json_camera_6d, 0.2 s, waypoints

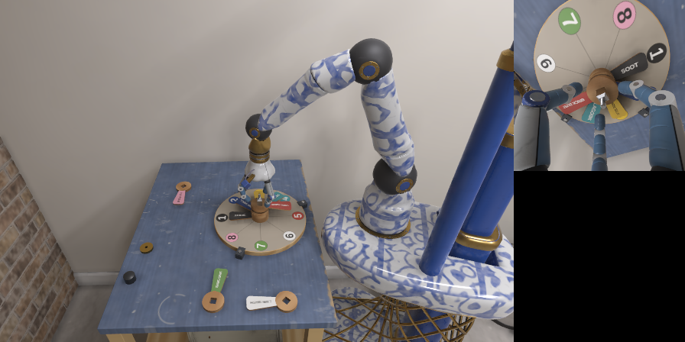R 11 84 1053, 2 82 58, -55 -47 69, 60, tips 0 -36 146, 34 20 146, -34 20 146. Base. Camera 784, -2 -82 -58
{"arm": {"position": [0.011, 0.084, 1.053], "rotation": [-0.835, 0.334, -0.438, -0.550, -0.473, 0.688], "gripper": 0.060, "thumb": [0.000, -0.036, 0.146], "index": [0.034, 0.020, 0.146], "middle": [-0.034, 0.020, 0.146]}, "base": [0.000, 0.000, 0.000]}

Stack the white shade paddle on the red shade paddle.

{"arm": {"position": [0.016, 0.074, 1.014], "rotation": [-0.773, 0.368, -0.518, -0.635, -0.444, 0.633], "gripper": 0.072, "thumb": [0.000, -0.044, 0.146], "index": [0.038, 0.022, 0.146], "middle": [-0.038, 0.022, 0.146]}, "base": [0.000, 0.000, 0.000]}
